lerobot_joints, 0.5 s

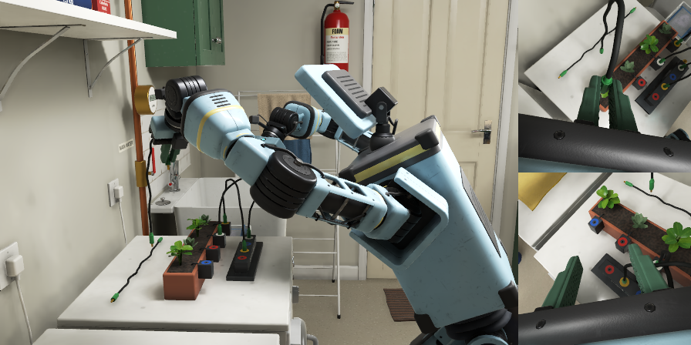R joints 143 29 -89 107 -79 49 18, 496 47 1142, 31 68 -66, 91 -41 0, 55. L joints 154 56 -92 81 -67 79 -12, 592 325 1235, 51 -41 -76, -65 -76 -3, 11. Torso joints 382. Base. Camera -23 1327 1447, 35 -91 -22, -94 -35 -2
{"right_j1.pos": 142.9, "right_j2.pos": 29.4, "right_j3.pos": -89.1, "right_j4.pos": 107.1, "right_j5.pos": -79.4, "right_j6.pos": 48.6, "right_j7.pos": 17.9, "right_grip.pos": 50, "left_j1.pos": 154.2, "left_j2.pos": 56.1, "left_j3.pos": -92.3, "left_j4.pos": 80.8, "left_j5.pos": -66.8, "left_j6.pos": 79.1, "left_j7.pos": -11.6, "left_grip.pos": 10, "t1.pos": 381.7, "forward.pos": 0.0, "left.pos": 0.0, "turn_left.pos": 0.0}

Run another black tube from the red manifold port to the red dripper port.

{"right_j1.pos": 143.1, "right_j2.pos": 18.3, "right_j3.pos": -89.3, "right_j4.pos": 98.9, "right_j5.pos": -81.5, "right_j6.pos": 47.9, "right_j7.pos": 21.2, "right_grip.pos": 50, "left_j1.pos": 153.4, "left_j2.pos": 52.4, "left_j3.pos": -80.4, "left_j4.pos": 70.1, "left_j5.pos": -70.7, "left_j6.pos": 78.0, "left_j7.pos": -37.4, "left_grip.pos": 0, "t1.pos": 381.8, "forward.pos": 0.0, "left.pos": -0.1, "turn_left.pos": 0.0}
